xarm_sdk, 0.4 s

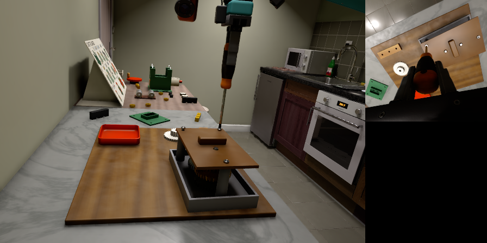R 680 -119 290, -1 -1 -100, -3 100 0, 33. Camera 775 509 334, 0 -95 -32, -100 -4 9
arm.set_servo_cartesian([680.2, -119.2, 289.5, -179.7, -0.8, -178.2])
arm.set_gripper_position(256)

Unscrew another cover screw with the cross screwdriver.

arm.set_servo_cartesian([680.2, -119.5, 288.2, -180.1, -1.2, -118.9])
arm.set_gripper_position(183)
